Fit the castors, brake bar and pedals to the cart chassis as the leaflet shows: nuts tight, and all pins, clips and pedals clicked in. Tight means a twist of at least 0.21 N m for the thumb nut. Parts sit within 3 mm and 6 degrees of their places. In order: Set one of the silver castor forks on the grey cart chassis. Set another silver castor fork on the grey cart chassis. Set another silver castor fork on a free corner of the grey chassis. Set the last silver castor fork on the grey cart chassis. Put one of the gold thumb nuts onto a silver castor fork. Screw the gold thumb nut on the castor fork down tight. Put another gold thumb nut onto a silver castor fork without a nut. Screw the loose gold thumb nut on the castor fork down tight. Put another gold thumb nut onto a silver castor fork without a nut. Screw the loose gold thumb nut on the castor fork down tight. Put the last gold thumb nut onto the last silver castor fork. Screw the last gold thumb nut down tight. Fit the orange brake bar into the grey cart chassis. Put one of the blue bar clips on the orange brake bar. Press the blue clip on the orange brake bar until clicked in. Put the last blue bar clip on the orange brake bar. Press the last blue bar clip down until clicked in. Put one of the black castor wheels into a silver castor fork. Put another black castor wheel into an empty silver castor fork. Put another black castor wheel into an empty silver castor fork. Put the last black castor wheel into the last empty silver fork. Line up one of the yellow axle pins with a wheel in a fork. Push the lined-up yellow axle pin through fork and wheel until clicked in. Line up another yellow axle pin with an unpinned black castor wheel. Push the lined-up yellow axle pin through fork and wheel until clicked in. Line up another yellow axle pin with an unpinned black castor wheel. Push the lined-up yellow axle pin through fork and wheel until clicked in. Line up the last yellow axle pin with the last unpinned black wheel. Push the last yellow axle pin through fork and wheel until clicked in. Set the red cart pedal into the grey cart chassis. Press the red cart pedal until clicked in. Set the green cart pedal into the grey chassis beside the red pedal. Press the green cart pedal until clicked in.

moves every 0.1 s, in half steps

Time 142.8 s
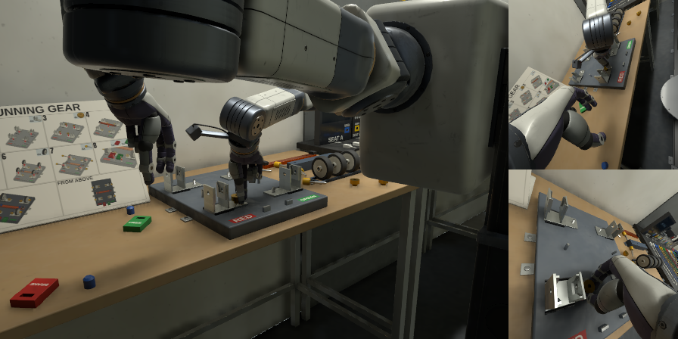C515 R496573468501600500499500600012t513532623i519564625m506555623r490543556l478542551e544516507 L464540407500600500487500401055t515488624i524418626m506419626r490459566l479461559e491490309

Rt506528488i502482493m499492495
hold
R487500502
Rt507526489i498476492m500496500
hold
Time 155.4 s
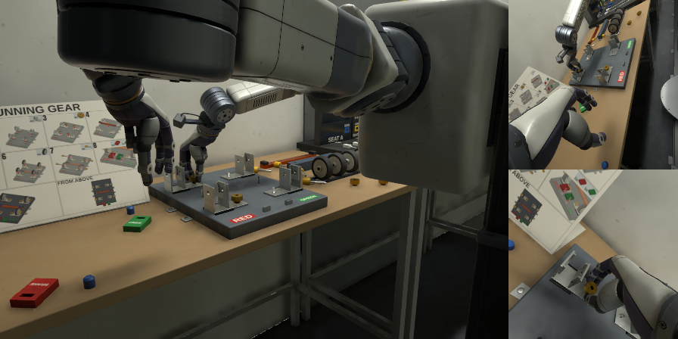C515 R463572507500600500433500574019t515529624i524563625m506563625r490543556l478542551e554505521 L463541407500600500487500401055t515488624i524418626m506419626r490459566l479461559e491490309

hold
hold
hold
R499500502
hold
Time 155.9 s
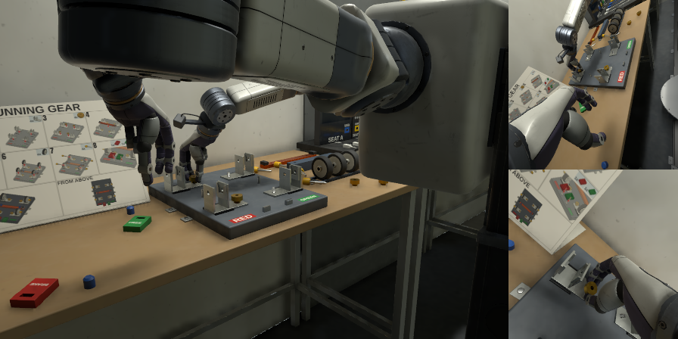C515 R462572507500600500433500574019t515529624i524563625m506563625r490543556l478542551e554505521 L463541407500600500487500401055t515488624i524418626m506419626r490459566l479461559e491490309

hold
R500502500
R500500500
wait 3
Rt502513496i498493498m500494498
R500504500t501504499i500498499m500498499
R501506498t500499500i500501500m500501500
Rt500497500i500504500m500504500
Rt500495500i500506500m500506500r500500501
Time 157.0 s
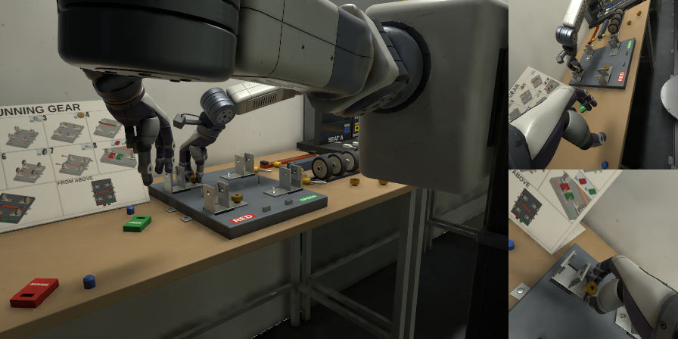C515 R463572507500600500433500574023t515527624i524565625m506565625r490543556l478542551e554505521 L463541407500600500487500401055t515488624i524418626m506419626r490459566l479461559e491490309

R500504500t500493500i500508500m500509500r500499502l500499501
Rt500495500i500506500m500506500r500498506l501498505
Rt500498500m500503500r500499504l500498504
Rr500499503l501499506
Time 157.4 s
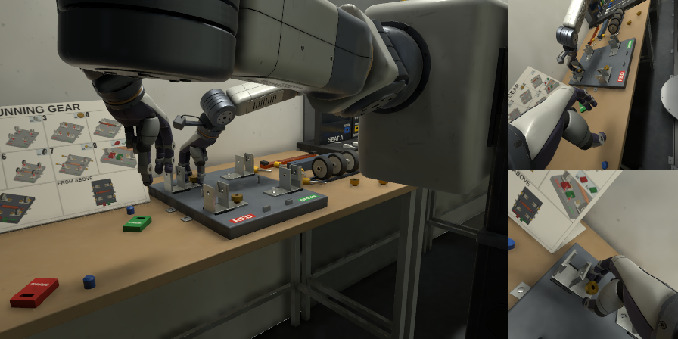C515 R463573507501600500433500574037t514521624i524573625m506573625r490541561l479540555e554505521 L463541407500600500487500401055t515488624i524418626m506419626r490459566l479461559e491490309

Rr500498503l500499504
Rr500498503l501499504
Ri500499500r500499503l500500502
hold
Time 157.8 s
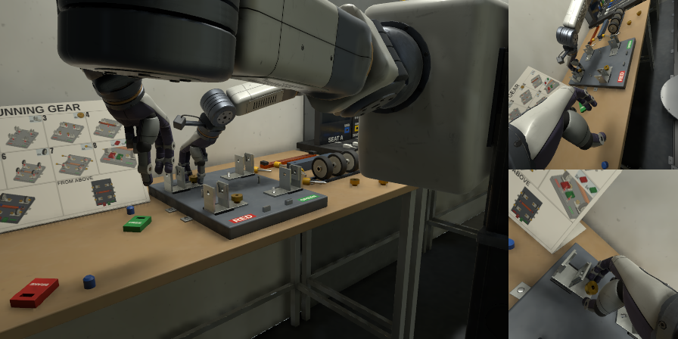C515 R463573507501600500433500574037t514521624i524572625m506573625r490539564l479539559e554505521 L463541407500600500487500401055t515488624i524418626m506419626r490459566l479461559e491490309

R500498500
Rr500501501
R498498499r500501501
R498498499r500501501
hold
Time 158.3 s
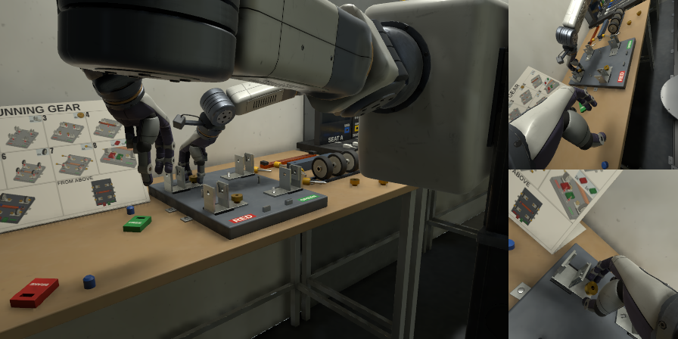C515 R462572507501600500433500574036t514521624i524572625m506573625r490540565l479539559e554505521 L463541407500600500487500401055t515488624i524418626m506419626r490459566l479461559e491490309

hold
hold
R484500509
R468500517
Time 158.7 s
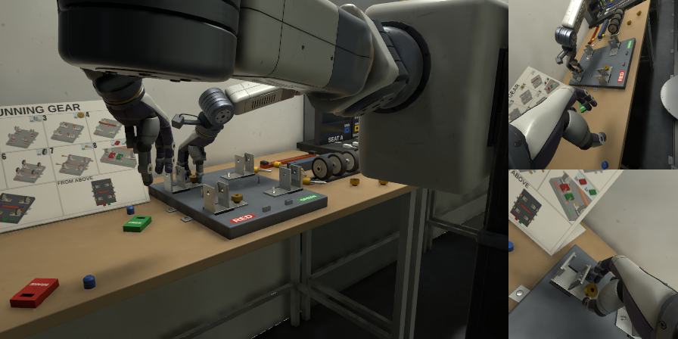C515 R461572508501600500433500574038t514520625i524572625m506573625r490540566l479539559e554505521 L463541407500600500487500401055t515488624i524418626m506419626r490459566l479461559e491490309

R465500520
R470500518501500503500t502505500
R479502523t502510499
R487502529t500513499
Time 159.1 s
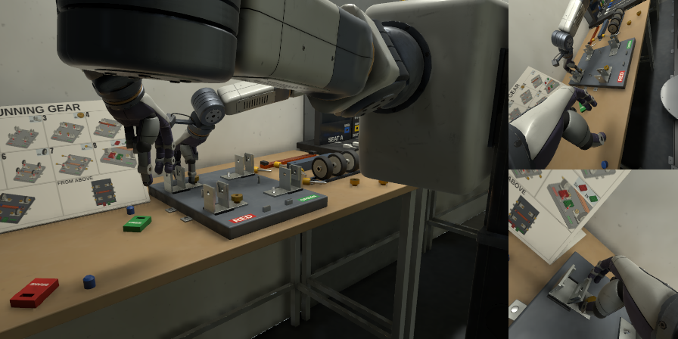C515 R455572510500600500433500574045t519512625i524572625m506573625r490540566l479539559e551507518 L463541406500600500487501401055t515488624i524418626m506419626r490459566l479461559e491490309

R497502535t498515498
R508500536t494515498
R518502530t491512498
R528502524t487507499
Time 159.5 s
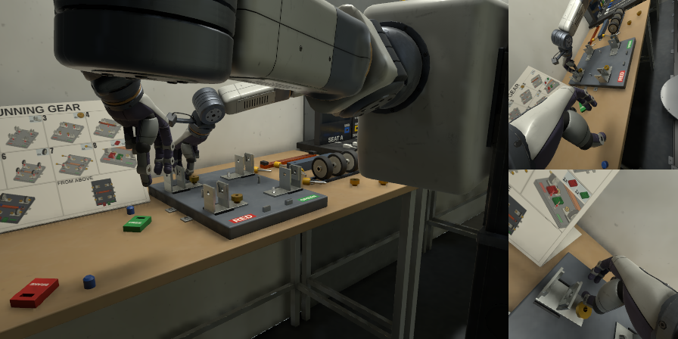C515 R456572515499600500433500574026t519531622i524572625m506573625r490540566l479539559e552507519 L463541406500600500487500401055t515488624i524418626m506419626r490459566l479461559e491490309

R530502507t489500500e520490522
R528502494t492494501
R518500483t496493501
R511500479t502493501
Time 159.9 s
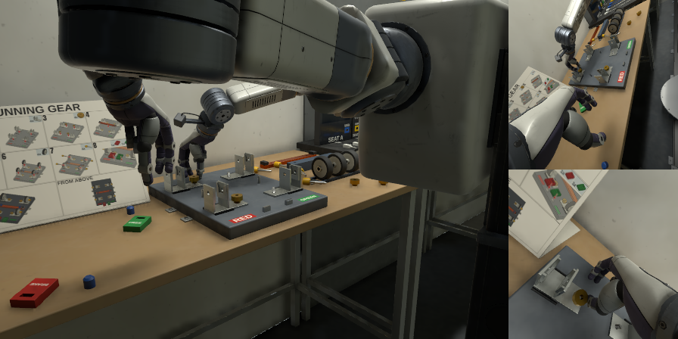C515 R461572514499600500433499574030t509527623i524572625m506573625r490540566l479539559e556506523 L463541407500600500487500401055t515488624i524418626m506419626r490459566l479461559e491490309

R501502476t505493501
R493500476t507493501
R484500475t509494501
R475500480t511496501
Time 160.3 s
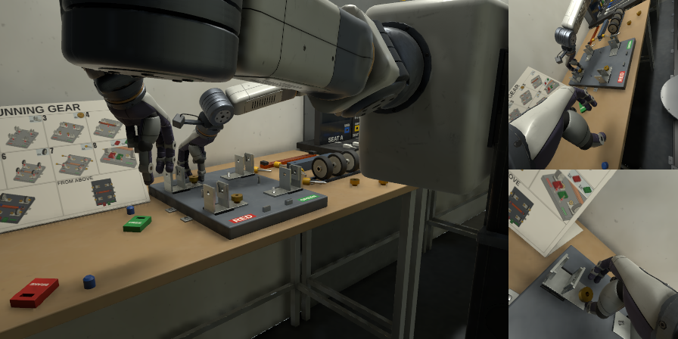C515 R460572511500600500433500574042t508515624i524572625m506573625r490540566l479539559e554506521 L464541407500600500487500401055t515488624i524418626m506419626r490459566l479461559e491490309

R469500490t513501501
R470500505t512507501
R476500519t507511500
R486500526t502512499
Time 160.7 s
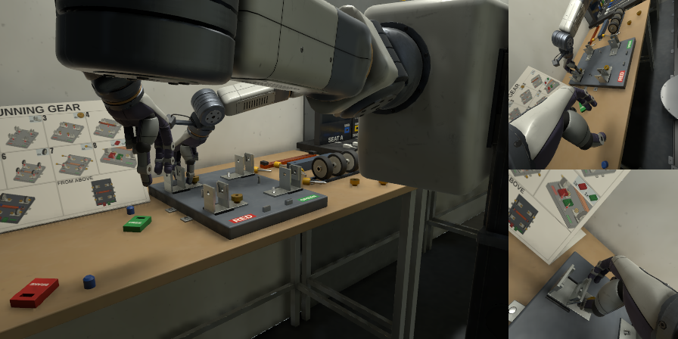C515 R455572511500600500433500574041t524517625i524572625m506573625r490540566l479539559e551507518 L463541406500600500487500401055t515488624i524418626m506419626r490459566l479461559e491490309

R498500529t497510499
R508500527t495507499
R517500523t493505500
R524500519t491501500e517492520
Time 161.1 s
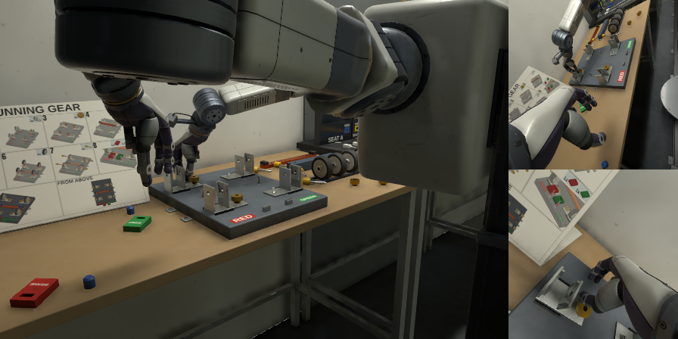C515 R456572515499600500433499574028t524530623i524572625m506573625r490540566l479539559e552507519 L463541406500600500487500401055t515488624i524418626m506419626r490459566l479461559e491490309

R528502508t489497500e519492519
R530504495t488492501e516492517 Le500498500
R523504483t490489501
R514504474t494487501
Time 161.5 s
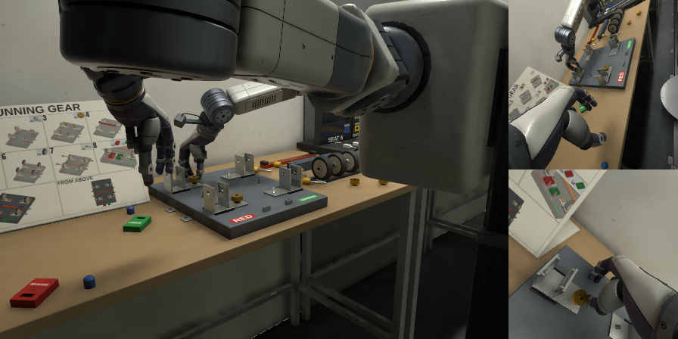C515 R461573514499600500433500574032t510525623i524572625m506573625r490540566l479539559e556506522 L463541407500600500487500401055t515488624i524418626m506419626r490459566l479461559e491489309

R501500473t498489501
R492500473t502493501
R483502480t504496501
R478500486t506500501
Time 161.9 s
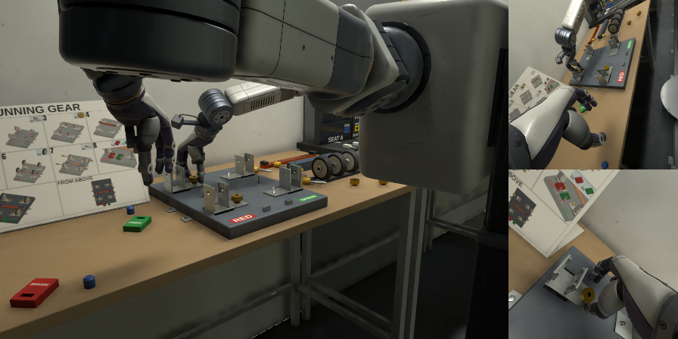C515 R460573510500600500433500574044t507514624i524572625m506573625r490540566l479539559e554506521 L463541407500600500487500401055t515488624i524418626m506419626r490459566l479461559e491490309

R474500498t508503501
R474500507t509507500
R477500517t509511500
R483502527t507516499
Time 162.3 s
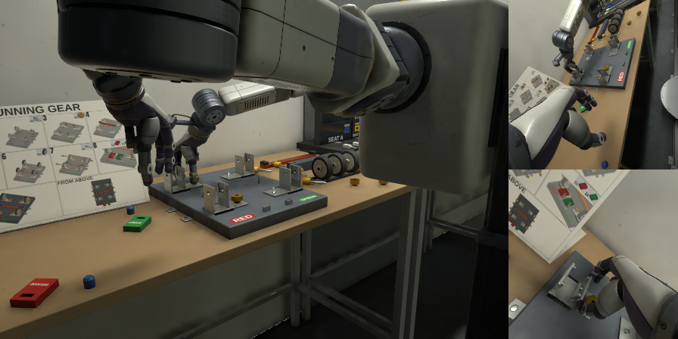C515 R456572510500600500432500574048t519509625i524572625m506573625r490540566l479539559e551507518 L463541406500600500487500401055t515488624i524418626m506419626r490459566l479461559e491490309

R494500533t502518499
R505500534t497518498
R517502527t493513498
R526502523
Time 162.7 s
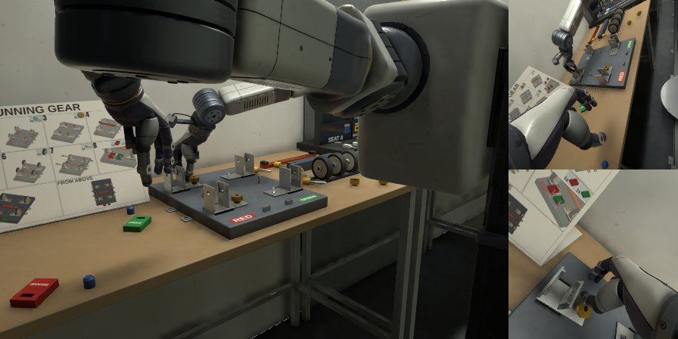C515 R456572515499600500433500574026t522531623i524572625m506573625r490540566l479539559e552507519 L463541406500600500487500401055t515488624i524418626m506419626r490459566l479461559e491490309

R529502509t489501500
R529502493t491495501e514490516
R523504465t492491501e506490506
R518504444t496489502e496492498 Le500500500
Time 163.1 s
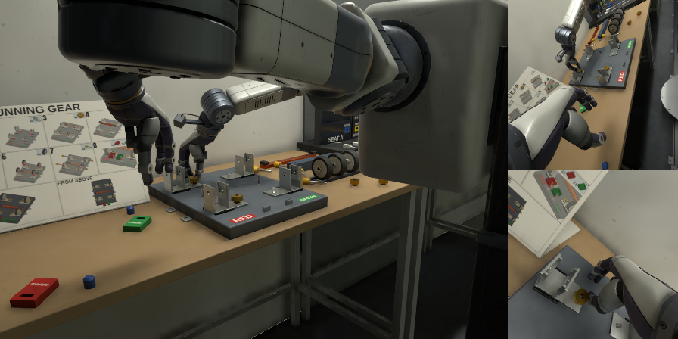C515 R461572513499600500433499574025t509533622i524572625m506573625r490540566l479539559e555506522 L463541407500600500487500401055t515488624i524418626m506419626r490459566l479461559e491489309

R511504449t500486502
Rt506488502
Rt506495501
R500500500t504500501
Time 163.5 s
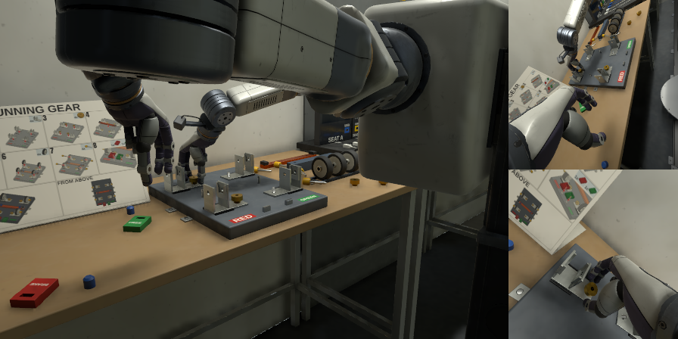C515 R462573507499600500433499574038t513519624i524572625m506573625r490540566l479539559e555505522 L463541406500600500487500401055t515488624i524418626m506419626r490459566l479461559e491490309

hold
Rt501502500
hold
R494500506
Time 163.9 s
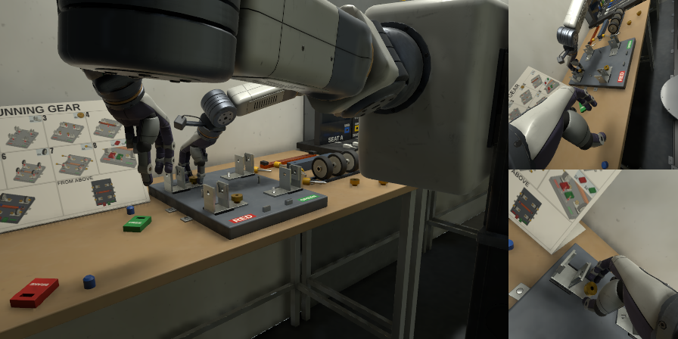C515 R462573507500600500433500574036t514521624i524572625m506573625r490540566l479539559e555505522 L463541406500600500487500401055t515488624i524418626m506419626r490459566l479461559e491490309

R486500518499500497500
R479500518
R476500507
R473500504t501506499
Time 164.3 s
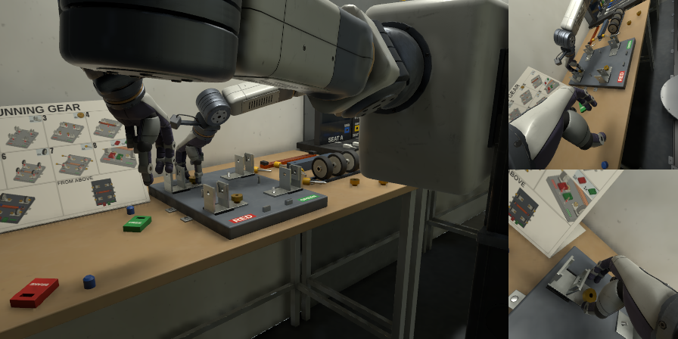C515 R459573509501600500433501574045t512513625i524572625m506573625r490540566l479539559e553506520 L463541406500600500487500401055t515488624i524418626m506419626r490459566l479461559e491490309

R471500507t503510499
R475500516t504513499
R481500526t502516499
R492500532t499517498
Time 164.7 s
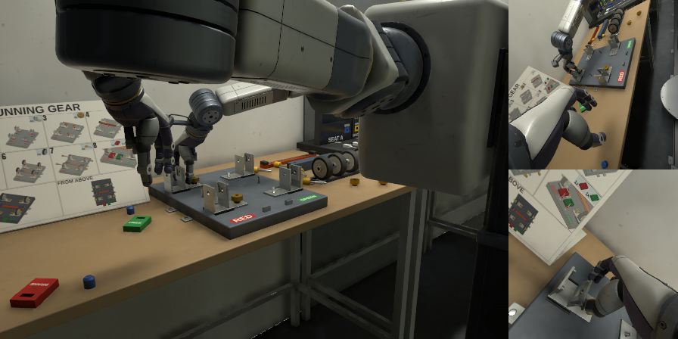C515 R454573511501600500433501574037t521520625i524572625m506573625r490540566l479539559e550507517 L463541406500600500487500401055t515488624i524418626m506419626r490459566l479461559e491490309

R505502534t495514498
R515502531t493509498
R523502521t492503500
R526500507t494498501
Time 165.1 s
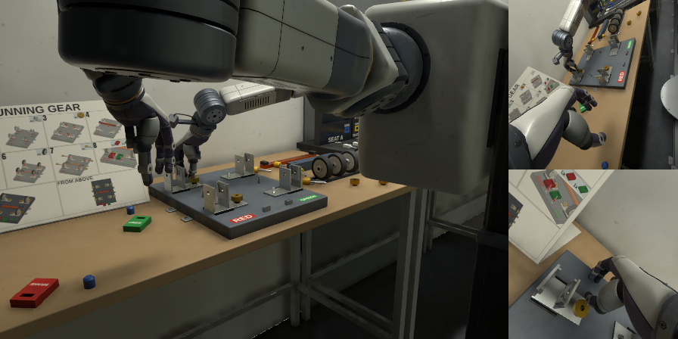C515 R457573516501600500433501574026t514531623i524572625m506573625r490540566l479539559e552507519 L463541407500600500487500401055t515488624i524418626m506419626r490459566l479461559e491490309

R525500495t496495501
R521500486t498493501e510492512
R513500480t500492501e503492504
R504500475t502491501e496492495
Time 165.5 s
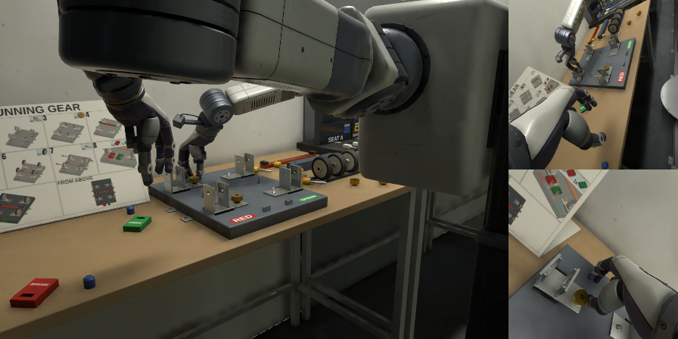C515 R461573514501600500433500574030t510528623i524572625m506573625r490540566l479539559e555506522 L463541407500600500487500401055t515488624i524418626m506419626r490459566l479461559e491490309

R494500472500500500500t504491501
R485502472t506492501
R476502476t510494502
R471500487t513498501
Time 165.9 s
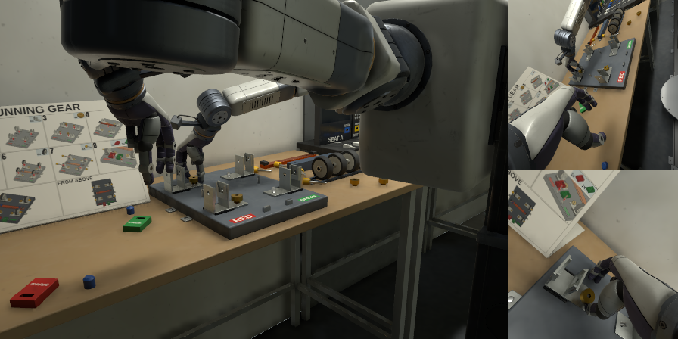C515 R459573510501600500433501574046t508512624i524572625m506573625r490540566l479539559e553506520 L464541407500600500487500401055t515488624i524418626m506419626r490459566l479461559e491489309

R469500499t514504501
R473500513t511511500
R482500525t506513499
R494500528t501513499
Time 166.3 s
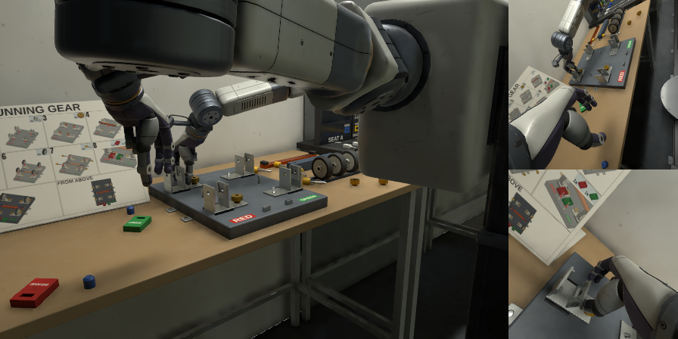C515 R455573512501600500433501574040t524517625i524572625m506573625r490540566l479539559e550507517 L463541406500600500487500401055t515488624i524418626m506419626r490459566l479461559e491489309

R505500530t497510499
R515500526t495508499
R523502521t493504500
R527502510t490499500
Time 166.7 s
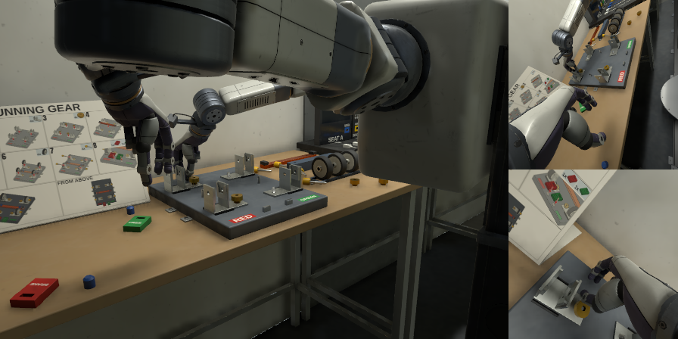C515 R457573516500600500433500574026t524532623i524572625m506573625r490540566l479539559e552507519 L463541407500600500487500401055t515488624i524418626m506419626r490459566l479461559e491489309

R528504499t488494501
R524504488t488490502
R517504477t491487502
R506504472t495485502
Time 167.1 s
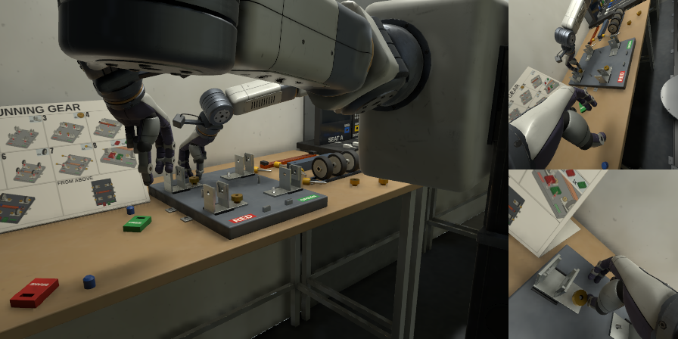C515 R461573514500600500433500574030t509527623i524572625m506573625r490540566l479539559e555507522 L463541407500600500487500401055t515488624i524418626m506419626r490459566l479461559e491489309

R495502470t500487502e488496489
R484502475t504489501e484496483
R476500481t507494501 Le500506500
R472500492t510499501
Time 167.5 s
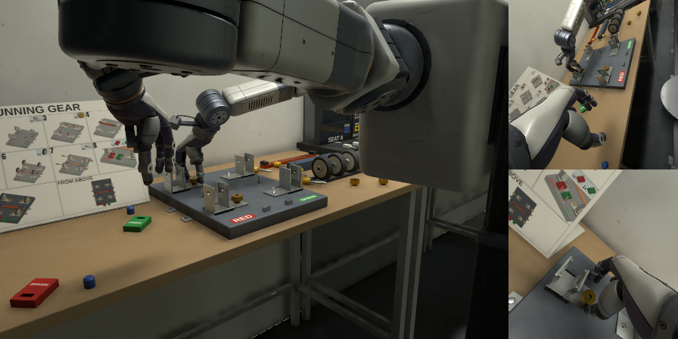C515 R459573510501600500433501574047t507510624i524572625m506573625r490540566l479539559e553506520 L463541407500600500487500401055t515488624i524418626m506419626r490459566l479461559e491489309

R471500503t511505501
R489498503t510510500
R523502492t507515500e513490514
R540502485t503516499 Le500500500
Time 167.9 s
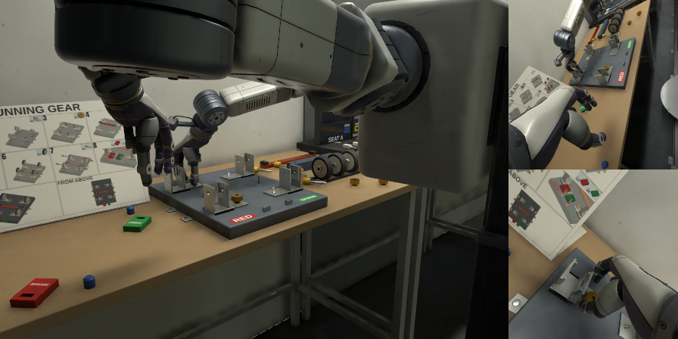C515 R459573508501600500433501574041t519517625i524572625m506573625r490540566l479539559e552507519 L463541406500600500487500401055t515488624i524418626m506419626r490459566l479461559e491489309

R533500488t501513499
Rt499508499
R501496498t497500500
Rt496497500
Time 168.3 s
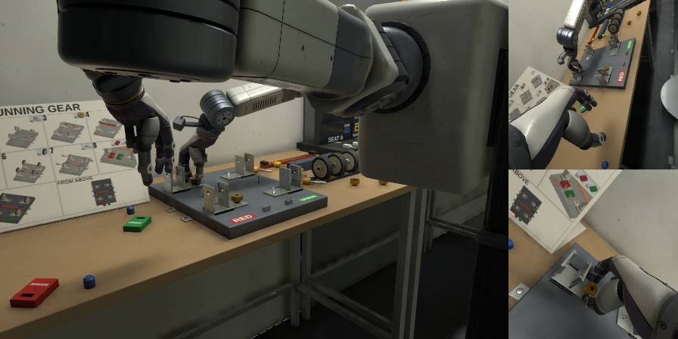C515 R462573507500600500433500574033t518524624i524572625m506573625r490540566l479539559e554507521 L463541407500600500487500401055t515488624i524418626m506419626r490459566l479461559e491490309

Rt496496500
hold
Rt499499500
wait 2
R493500510
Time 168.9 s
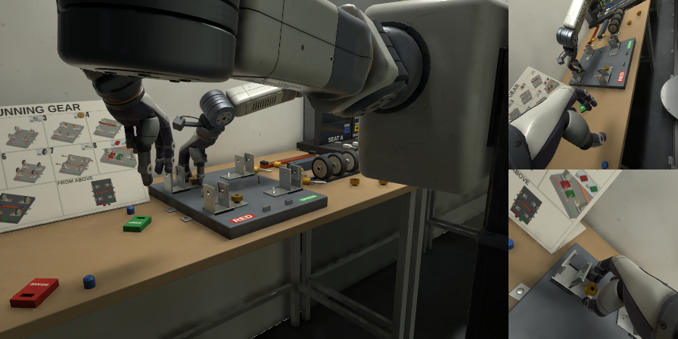C515 R462573507501600500433500574036t515521624i524572625m506573625r490540566l479539559e554507521 L463541407500600500487500401055t515488624i524418626m506419626r490459566l479461559e491490309

R485500519
R481500515e490500490
R479500505e487498486
R478502504t501507500e488498484
